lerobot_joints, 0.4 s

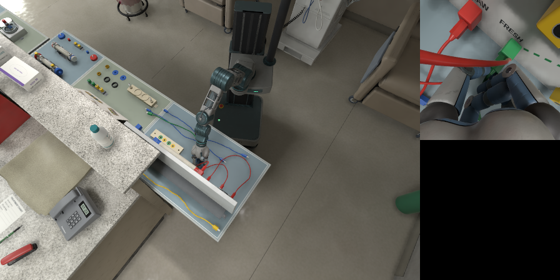R joints 7 20 41 101 -11 8 100, 730 -202 841, 53 -5 -85, -46 -85 -24, 3, tips 0 -11 158, -17 0 125, 0 10 158, 23 0 95. Torso joints 578. Base. Camera 1176 -27 2247, -40 -9 -91, -15 99 -3
{"j1.pos": 7.0, "j2.pos": 19.7, "j3.pos": 41.1, "j4.pos": 100.6, "j5.pos": -11.2, "j6.pos": 8.0, "j7.pos": 99.9, "grip.pos": 2, "thumb_x.pos": 0.0, "thumb_y.pos": -11.2, "thumb_z.pos": 158.4, "index_x.pos": -16.6, "index_y.pos": 0.0, "index_z.pos": 125.0, "middle_x.pos": 0.0, "middle_y.pos": 10.4, "middle_z.pos": 158.1, "ring_x.pos": 22.6, "ring_y.pos": 0.0, "ring_z.pos": 95.5, "t1.pos": 578.4, "forward.pos": 0.0, "left.pos": 0.0, "turn_left.pos": 0.0}

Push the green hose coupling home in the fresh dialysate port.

{"j1.pos": 7.0, "j2.pos": 19.7, "j3.pos": 41.0, "j4.pos": 100.5, "j5.pos": -11.1, "j6.pos": 7.3, "j7.pos": 99.9, "grip.pos": 0, "thumb_x.pos": 0.0, "thumb_y.pos": 4.3, "thumb_z.pos": 148.9, "index_x.pos": -20.2, "index_y.pos": 0.0, "index_z.pos": 120.5, "middle_x.pos": 0.0, "middle_y.pos": -2.9, "middle_z.pos": 149.0, "ring_x.pos": 23.4, "ring_y.pos": 0.0, "ring_z.pos": 98.9, "t1.pos": 578.5, "forward.pos": 0.0, "left.pos": 0.0, "turn_left.pos": 0.0}
